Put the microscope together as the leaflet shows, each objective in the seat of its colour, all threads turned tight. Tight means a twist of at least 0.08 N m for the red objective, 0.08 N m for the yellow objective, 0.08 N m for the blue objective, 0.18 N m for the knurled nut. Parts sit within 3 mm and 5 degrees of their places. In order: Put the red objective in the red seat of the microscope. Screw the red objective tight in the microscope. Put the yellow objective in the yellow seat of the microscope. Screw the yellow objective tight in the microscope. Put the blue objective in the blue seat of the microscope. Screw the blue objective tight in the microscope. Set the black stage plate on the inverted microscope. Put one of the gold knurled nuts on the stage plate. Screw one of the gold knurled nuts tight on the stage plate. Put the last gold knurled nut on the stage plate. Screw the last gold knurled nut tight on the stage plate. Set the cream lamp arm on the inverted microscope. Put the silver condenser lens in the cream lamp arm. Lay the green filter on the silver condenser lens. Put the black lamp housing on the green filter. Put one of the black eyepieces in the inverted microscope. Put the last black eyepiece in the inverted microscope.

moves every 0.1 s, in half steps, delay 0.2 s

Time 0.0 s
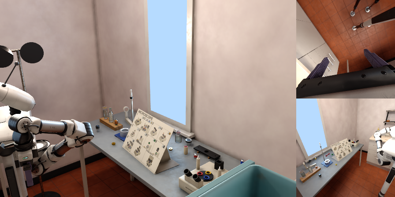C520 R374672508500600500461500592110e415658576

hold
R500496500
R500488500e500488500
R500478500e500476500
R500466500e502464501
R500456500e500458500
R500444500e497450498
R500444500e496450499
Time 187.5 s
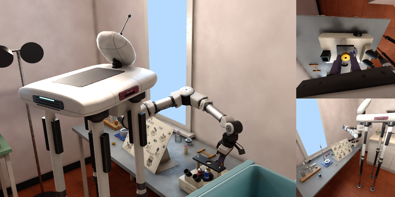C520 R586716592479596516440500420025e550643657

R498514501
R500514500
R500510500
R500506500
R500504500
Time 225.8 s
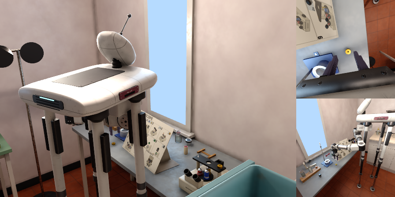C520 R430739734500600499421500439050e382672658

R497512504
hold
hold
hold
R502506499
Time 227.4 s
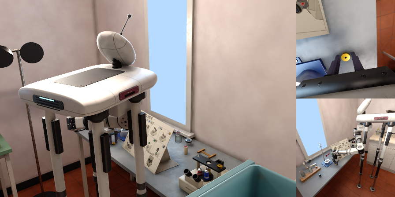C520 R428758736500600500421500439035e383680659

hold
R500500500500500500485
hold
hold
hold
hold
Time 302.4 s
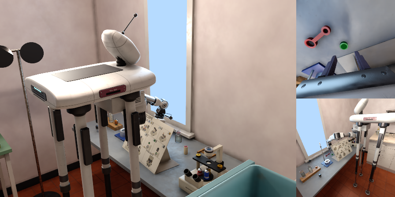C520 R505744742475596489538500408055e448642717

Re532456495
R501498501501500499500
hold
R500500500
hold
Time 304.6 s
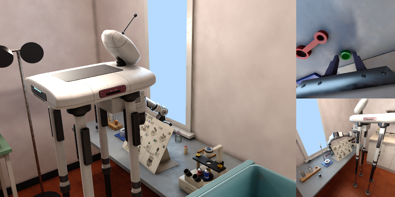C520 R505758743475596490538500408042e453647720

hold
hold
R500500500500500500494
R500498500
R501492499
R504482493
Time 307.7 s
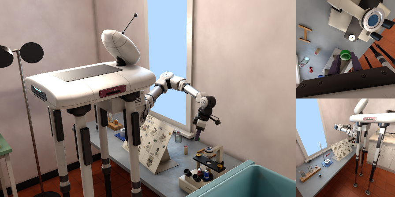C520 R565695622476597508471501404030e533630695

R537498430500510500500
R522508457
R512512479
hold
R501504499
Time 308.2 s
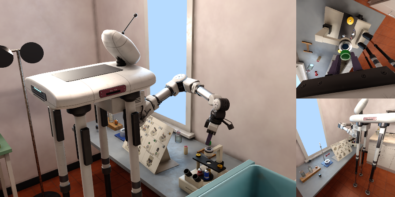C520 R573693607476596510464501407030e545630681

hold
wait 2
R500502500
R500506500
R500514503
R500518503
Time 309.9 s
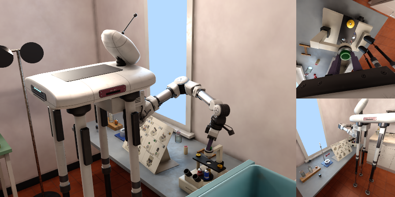C520 R573700607476597510464501407031e547633681

R501504501500502500513
hold
hold
hold
hold
R500496503
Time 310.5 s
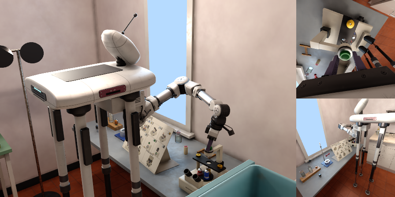C520 R573700607476597510463501407043e547634681

R501490501
R510478501499506499500
R523472503497512497526
R547480512496522499500
R571498525494530497500
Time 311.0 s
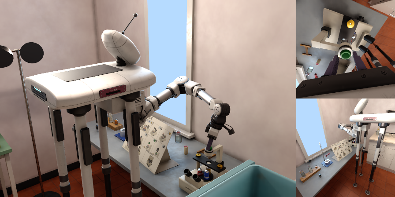C520 R574698607477597510461501408044e546632681

R595526531493540496500
R607548534494544494500
R612564534494546494500
R614570535494548494500
R614572535494550494500
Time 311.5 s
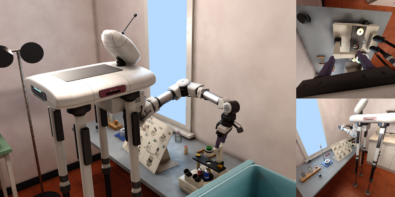C520 R598703614484598511432497427070e551641678

R612572534497550494500
R614572533497548494500
R612574534497548494500
R608578533498546493500
R598580531498544493500
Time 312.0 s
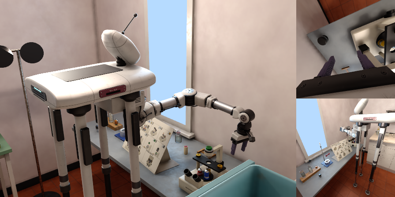C520 R623719622490599512410497457070e558654668

R580572524500534494500
R558562520501526496500
R535544509
R518528504500506497500
R507512501
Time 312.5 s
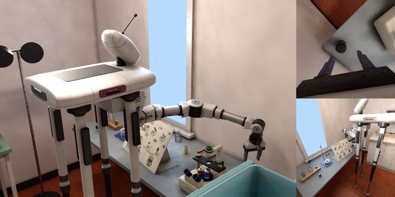C520 R643737628497599513401499486070e563665656

hold
hold
hold
R500506500
R500512500
R503524500
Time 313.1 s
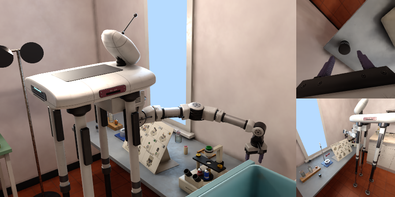C520 R644740628498599513401500486070e563666655

R503534500500502500486
R503544500
R501546501
R500540500
R500530500
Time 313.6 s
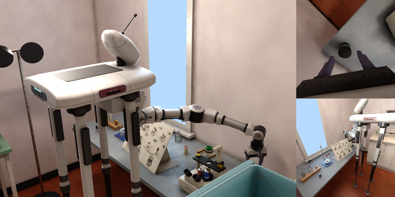C520 R645749628498599513401500487056e563671652

R500518500
R501512499
hold
R500502500
hold
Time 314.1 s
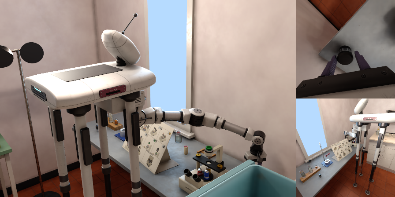C520 R645753628498599513401500487056e563674651

hold
hold
R500500500500500500484
hold
hold
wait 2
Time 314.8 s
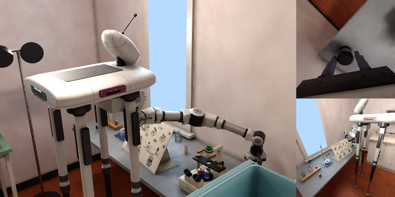C520 R645753628498599513401500487046e563674651

hold
R500496500500500500493
R499490499
R493472499500496500500
R483450495500492500500
R469424489499484499500
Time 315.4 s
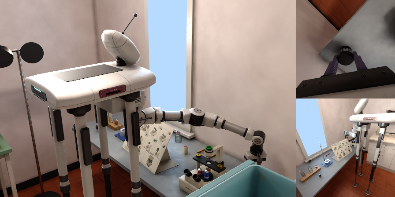C520 R644750628498599513401500486045e563672653

R453406485497476500500
R442394482497468500500
R432392478497462500500
R426392475497460500500
R422392474499458501500
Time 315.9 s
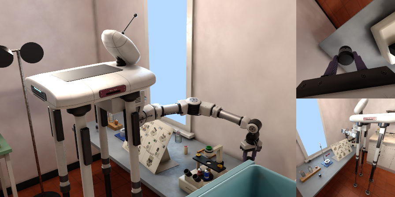C520 R631726624497599511407501462045e559658667

R419394474499458501500
R418398473499458501500
R413404471499458501500
R408408469499458501500
R401416467499458501500
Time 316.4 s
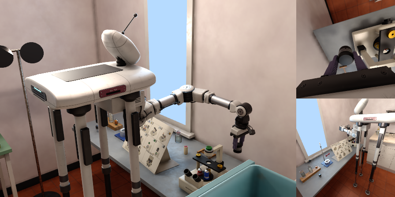C520 R612703618494599509424502435045e552642677

R393424466499458504500
R389438465499458504500
R388452463500460503500
R401472467500468503500
R418490473500476503500e490502513
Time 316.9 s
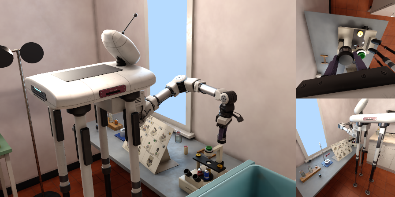C520 R586686610491599506451501413045e543629683

R443504481500484503500e503526511
R469510489499490501500e506526508
R489508494
hold
hold
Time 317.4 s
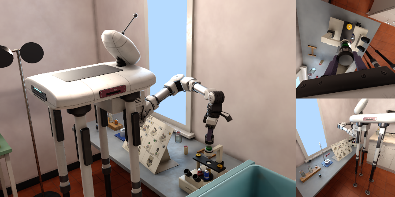C520 R573686606489599505463501407045e542631686

hold
R500502500
R500506500
R501512501501500501500
R501518501
R501522501
R501524501
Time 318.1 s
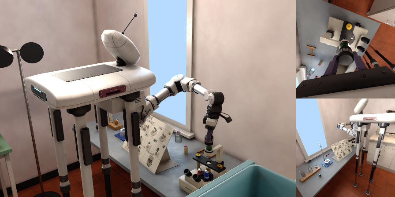C520 R573687606489599505463501407045e543632686

R501522501
R500518500
R500514500
R501512501
R501510501
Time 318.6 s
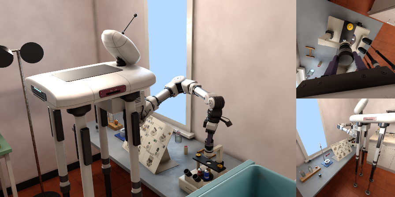C520 R574693607489599505463501407045e543634686

R503508500
hold
R501504501
hold
hold
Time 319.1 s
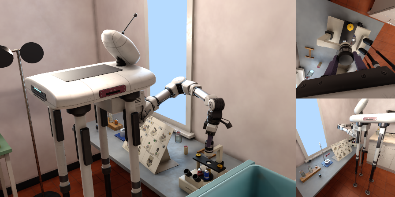C520 R574694607489599506463501407045e544635686

hold
R500504500500500500513
hold
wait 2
R500498500
R500492500
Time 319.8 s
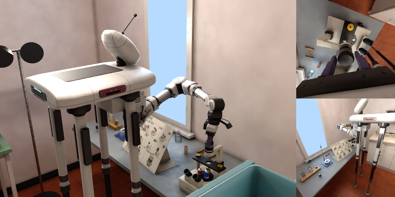C520 R574695607488599506463501407058e544635686

R500484500
R497470503501494499500
R497458511503486497497
R502454544507472493500
R508456581508460489500
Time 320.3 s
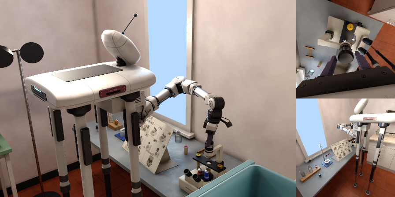C520 R574690607489599506467502406058e542632686

R510468613508450486500e426484567
R510480627510442484500e425510574
R509496631510440484500e422516572
R509508626508442483500
R506518603507454484500
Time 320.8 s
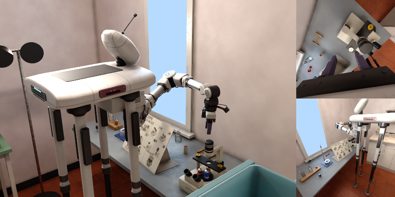C520 R576683631497599510505510401055e525629701

R504524576506466489500
R503524545503480494500
R502520521
R502510507
hold
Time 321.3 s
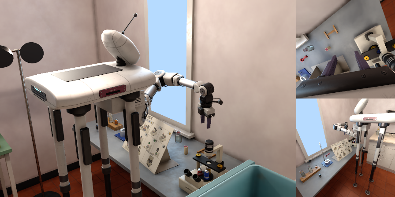C520 R577688651503599514537512408055e513630709

hold
hold
B500502500
B500508500
B500517500
B499527500
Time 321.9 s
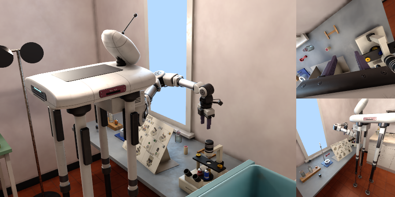C520 R577688651503599514537512408055e513630710

R497500503 B499534499
B499538499
B500539499
B499538500
B499535500
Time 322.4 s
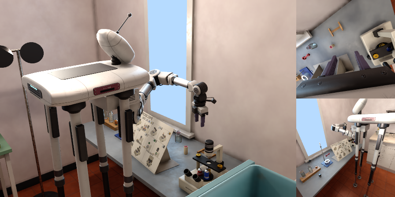C520 R567688663503599514537512408055e502630722

B499529500
B500521499
B500512500
hold
hold
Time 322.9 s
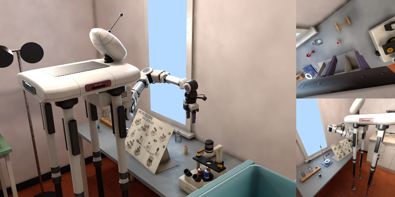C520 R558688674503599514537511408055e494630732

hold
R493498510 B500501500
R482496524
R463490547500494500500
R446484567499488499500
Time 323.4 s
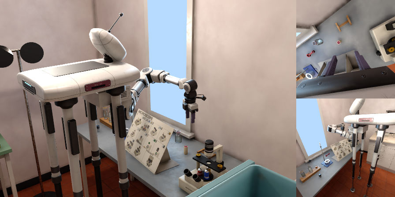C520 R557688676503599514537512408055e491630734

R432478587499472496500
R422476600498456493500
R421478607498440493500e362500522
R425482611498428493500e366504512
R431490617498422490500
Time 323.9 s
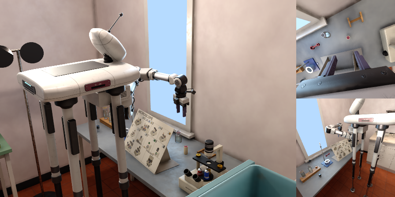C520 R541683696504599513557509419055e463630741

R435496621498420490500
R441502624498422490500
R445506625498422490500
R445508625498422490500
R444510627498422490500e433514483
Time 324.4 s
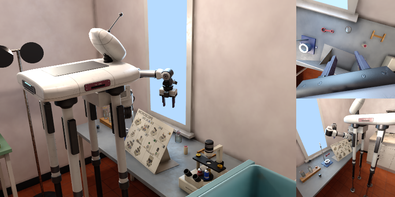C520 R525682725503599513596501472055e434632739

R445512625498422490500e445516485
R445512625498420490500e455514487
R444512624498420490500
R441512624498420490500
R440514623500420489500
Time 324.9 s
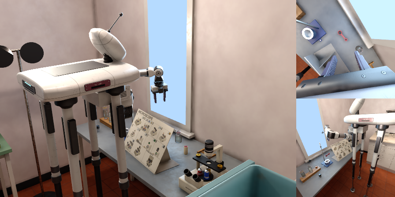C520 R510685760503599513588492546055e420635735

R438514621500420489500
R438516621500420489500
R438516621498420487500
R438522621500422480500
R441526618504422473500
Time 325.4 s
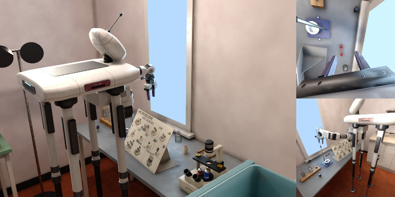C520 R496688787503599513543487589055e416638735

R444534618505424463500e479552502
R451542617505424455500e477570503
R461558612504428450500
R472570606502436449500
R484586594502450452500
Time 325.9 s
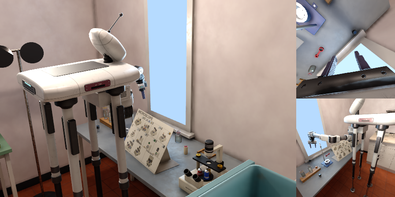C520 R482696817521595521473485595055e412652735

R495600579505464457500
R508612564505480469500
R515616548505492480500
R519606532506498491500
R516588518
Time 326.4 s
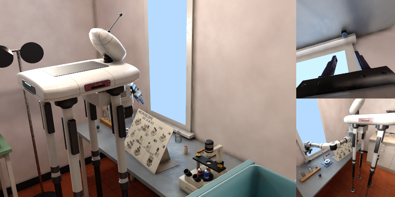C520 R479720837544584533440500580055e415673737

R514558508
R509532503
R504512501
hold
hold
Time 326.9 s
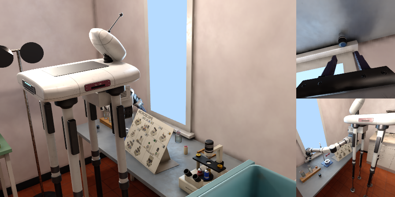C520 R482737841545582535439500579055e420681738

R501500499
hold
R500502500
R500508500
R501518499
R501530496
R501538496499500499486
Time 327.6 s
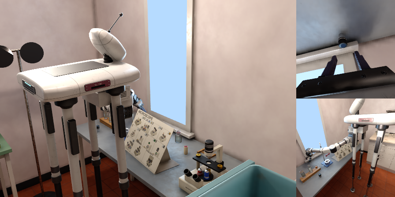C520 R482739841545582535439500580055e420681738

R500544497
R499542499501500499500
R499536499
R499524499
R500516500
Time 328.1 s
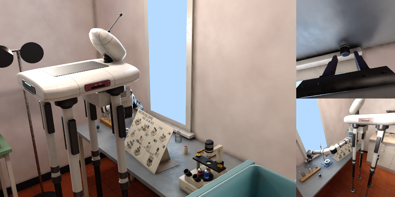C520 R482748840546582535440500580041e421687737

R500510500
hold
hold
hold
R499498501
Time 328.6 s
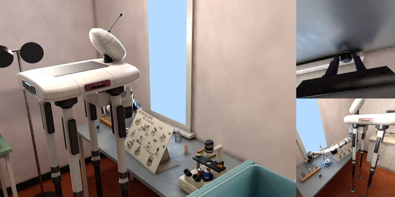C520 R482751840546582535439500580041e422688737

R497498503500500500483
hold
hold
hold
hold
hold
